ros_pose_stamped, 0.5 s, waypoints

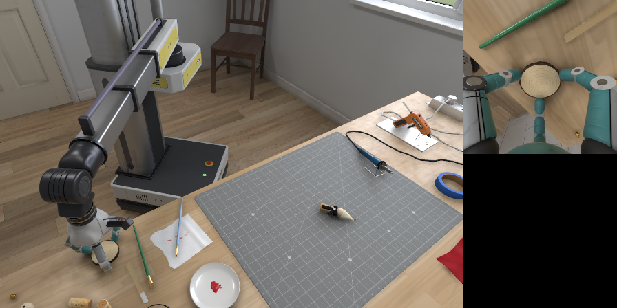R 191 -843 759, 1 0 -100, -27 -96 -1, 61, tips 0 -41 141, 36 22 141, -28 16 134. Camera 581 -1155 1437, -15 74 -66, 98 21 2
pose: {position: {x: 0.1908, y: -0.8426, z: 0.7590}, orientation: {x: -0.991, y: 0.134, z: -0.004, w: 0.002}}
gripper: {position: 0.0609}
thumb: {thumb_x: 0.0000, thumb_y: -0.0410, thumb_z: 0.1408}
index: {index_x: 0.0362, index_y: 0.0219, index_z: 0.1408}
middle: {middle_x: -0.0281, middle_y: 0.0156, middle_z: 0.1336}

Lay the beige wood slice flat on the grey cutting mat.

pose: {position: {x: 0.1897, y: -0.8427, z: 0.7871}, orientation: {x: -0.991, y: 0.134, z: -0.001, w: -0.001}}
gripper: {position: 0.0459}
thumb: {thumb_x: 0.0000, thumb_y: -0.0336, thumb_z: 0.1393}
index: {index_x: 0.0271, index_y: 0.0160, index_z: 0.1392}
middle: {middle_x: -0.0230, middle_y: 0.0130, middle_z: 0.1316}
